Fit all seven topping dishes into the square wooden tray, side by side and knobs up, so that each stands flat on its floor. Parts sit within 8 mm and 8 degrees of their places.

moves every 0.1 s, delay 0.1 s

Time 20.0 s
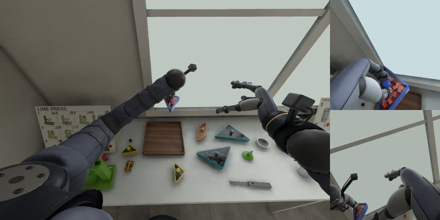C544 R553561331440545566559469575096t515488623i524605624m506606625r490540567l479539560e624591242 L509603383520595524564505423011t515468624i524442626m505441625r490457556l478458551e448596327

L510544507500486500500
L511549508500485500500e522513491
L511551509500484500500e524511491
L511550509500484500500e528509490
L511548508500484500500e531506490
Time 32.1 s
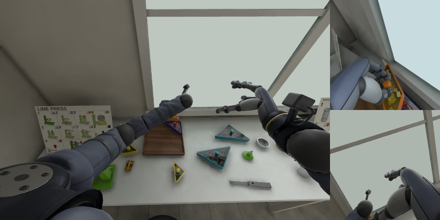C544 R553561331440545566559469575096t515488623i524605624m506606625r490540567l479539560e624591242 L502638392505594534596505473012t515469624i524442626m506442625r489457556l478458551e460604321

L477521504500483500500
L481517503500486500500
L486512502500490500500
L493505501500495500500
hold
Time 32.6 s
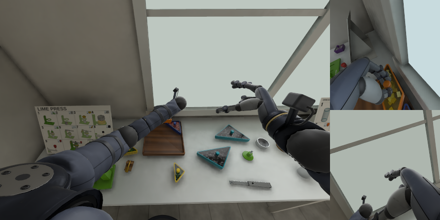C544 R553561331440545566559469575096t515488623i524605624m506606625r490540567l479539560e624591242 L492648394495594534600506498012t515469624i524442626m506442625r489457556l478458551e463605320

hold
L500499499
L499501500
L497509500
L496518499501501500500
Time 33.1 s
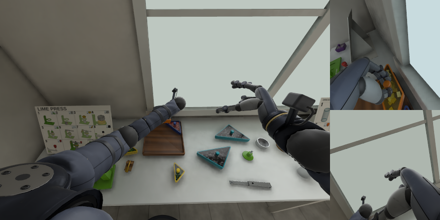C544 R553561331440545566559469575096t515488623i524605624m506606625r490540567l479539560e624591242 L491650394495594534600506499012t515469624i524442626m506442625r489457556l478458551e463605320

L498521499
L499519499
L500516499
L500516499
L500516500
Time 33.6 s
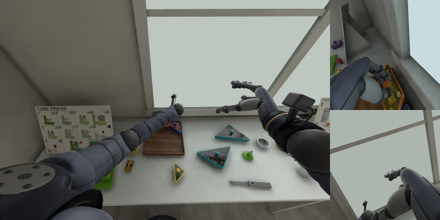C544 R553561331440545566559469575096t515488623i524605624m506606625r490540567l479539560e624591242 L490661394496594535600506498012t515469624i524442626m506442625r489457556l478458551e464607318

L500514500
L500511500
L500508499
L500504499
hold
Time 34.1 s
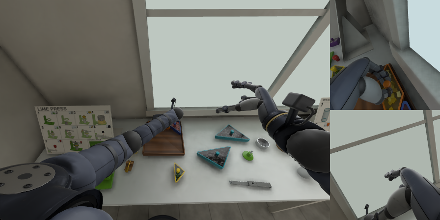C544 R553561331440545566559469575096t515488623i524605624m506606625r490540567l479539560e624591242 L490666394495594535600506498012t515469624i524442626m506442625r489457556l478458551e467608317

L500500499i498512495m500505497
hold
Lt501487496i498509497m500504499
Lt500495499i499502499m500501500
Lt500501500i499499500m500499500
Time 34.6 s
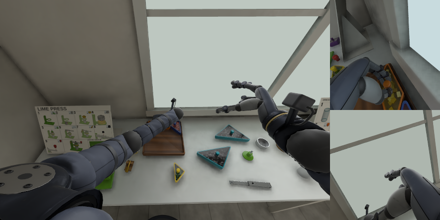C544 R553561331440545566559469575096t515488623i524605624m506606625r490540567l479539560e624591242 L490666394496594535600506498014t515470625i524441626m506441625r489457556l478458551e467608317

Lt500502500i500498500m500498500
Lt500503500i500497500m500497500
Lt500504500i500496500m500496500
Lt500509500i499488500m500490500r500502504l500502504
L500500500t500505500i499490500r500501503l500501503
Lm500494500r500502506l501502506
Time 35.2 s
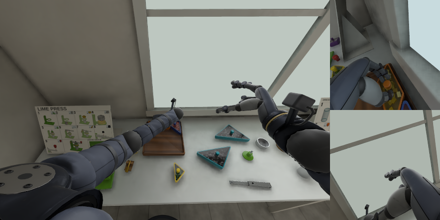C544 R553561331440545566559469575096t515488623i524605624m506606625r490540567l479539560e624591242 L490666394495594535600506498032t515478625i524430626m506431625r490459559l478460553e467608317

Lr500500504l501500503
L500498500r500500504l500500503
L501489499r500500502l500500502e495497504
L503479498499502501500r500500502
L511477493499507501500r500500502l501500501
